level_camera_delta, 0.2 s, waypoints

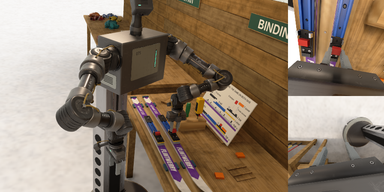R -69 883 1025, 0 100 0, -50 0 86, 58. L 257 920 1450, 0 100 0, 97 0 26, 27. Base. Camera 1836, 3 44 90, 100 -8 0

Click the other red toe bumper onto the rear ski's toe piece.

R500500500 L498501500500499500473 B500500500
